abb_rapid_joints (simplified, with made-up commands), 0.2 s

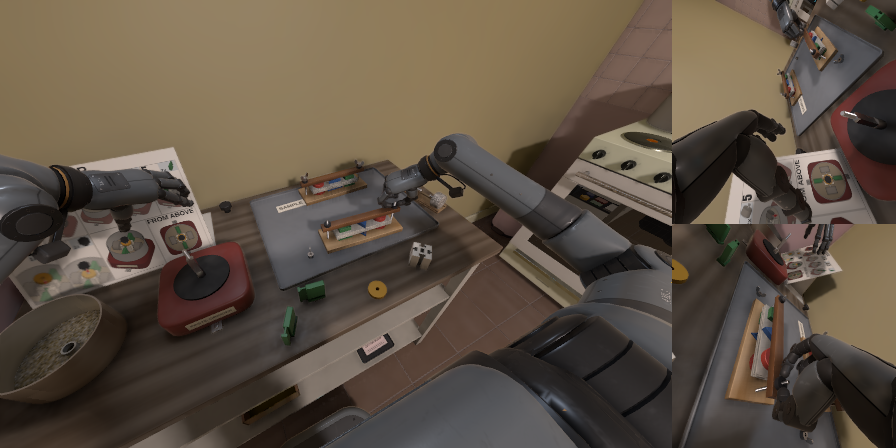R joints 1 74 7 109 98 -67 -53, 529 -402 74, 23 -8 -97, 45 89 4, 6, tips 17 29 108, 25 59 109, 6 43 68, -13 41 60. L joints 39 60 -21 123 67 -67 -25, 600 158 196, 51 10 -86, -31 95 -8, 96, tips 17 13 122, 29 -106 123, 6 -107 125, -18 -107 121. Torso joints 590. Base. Camera 125 -34 508, 65 -29 -70, -41 -91 0
T_ROB_R: MoveAbsJ [1.0,73.7,7.2,108.6,97.7,-66.8,-53.4], v10, fine, tool0;
T_ROB_R: g_MoveTo 5.5;
T_ROB_R: Set_thumb [17.1,29.3,107.6];
T_ROB_R: Set_index [25.0,59.2,109.3];
T_ROB_R: Set_middle [5.6,43.5,68.1];
T_ROB_R: Set_ring [-13.3,41.2,60.5];
T_ROB_L: MoveAbsJ [38.7,59.7,-21.3,122.6,67.2,-67.3,-25.1], v10, fine, tool0;
T_ROB_L: g_MoveTo 96.0;
T_ROB_L: Set_thumb [16.9,12.7,122.0];
T_ROB_L: Set_index [29.1,-106.0,123.5];
T_ROB_L: Set_middle [5.6,-106.9,124.6];
T_ROB_L: Set_ring [-18.0,-107.0,121.0];
Set_torso [590.1];
Set_base [0.0,0.0,0.0];

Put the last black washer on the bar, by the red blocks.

T_ROB_R: g_MoveTo 7.1;
T_ROB_R: Set_thumb [16.9,28.5,107.4];
T_ROB_R: Set_index [25.0,60.6,109.2];
T_ROB_R: Set_middle [5.6,43.5,68.8];
T_ROB_R: Set_ring [-13.2,41.3,60.2];
T_ROB_L: Set_thumb [16.8,12.6,122.0];
T_ROB_L: Set_index [29.1,-105.9,123.5];
